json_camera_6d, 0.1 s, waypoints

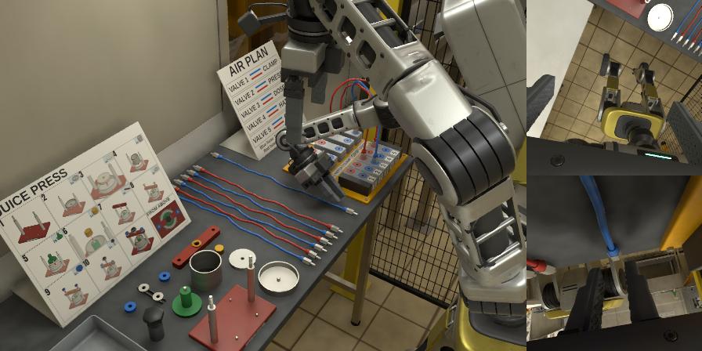R 204 57 1439, 65 76 2, 56 -50 67, 22. L 63 -90 767, 0 80 60, 35 -56 75, 110. Base. Camera 952, 0 -80 -60
{"right": {"position": [0.204, 0.057, 1.439], "rotation": [-0.513, 0.425, 0.746, 0.558, -0.496, 0.666], "gripper": 0.022}, "left": {"position": [0.063, -0.090, 0.767], "rotation": [-0.935, -0.215, 0.283, 0.355, -0.561, 0.748], "gripper": 0.110}, "base": [0.000, 0.000, 0.000]}

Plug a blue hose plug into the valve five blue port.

{"right": {"position": [0.220, 0.081, 1.444], "rotation": [-0.517, 0.420, 0.746, 0.549, -0.506, 0.666], "gripper": 0.022}, "left": {"position": [0.064, -0.090, 0.766], "rotation": [-0.935, -0.215, 0.283, 0.355, -0.561, 0.748], "gripper": 0.110}, "base": [0.000, 0.000, 0.000]}
